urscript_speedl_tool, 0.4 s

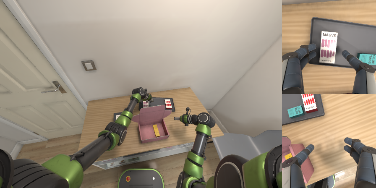R 322 737 379, 7 91 42, 99 0 -17, 79, tips 0 -48 145, 12 47 147, -12 47 147. L 49 783 597, 0 95 32, 100 0 0, 67, tips 0 43 145, 12 -42 147, -12 -42 147. Base. Camera 853, 0 75 67, 100 0 0

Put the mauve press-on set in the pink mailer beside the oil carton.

speedl(in_tool([0.000, -0.001, 0.000, 0.00, 0.00, 0.00]), a=5) # right
rq_move(96) # right
set_thumb([0.000, 0.000, 0.000]) # right
set_index([0.000, 0.000, 0.000]) # right
set_middle([0.000, 0.000, 0.000]) # right
speedl(in_tool([0.000, 0.000, 0.000, 0.00, 0.00, 0.00]), a=5) # left
rq_move(118) # left
set_thumb([0.000, 0.000, 0.000]) # left
set_index([0.000, 0.000, 0.000]) # left
set_middle([0.000, 0.000, 0.000]) # left
set_base([0.000, 0.000, 0.000])
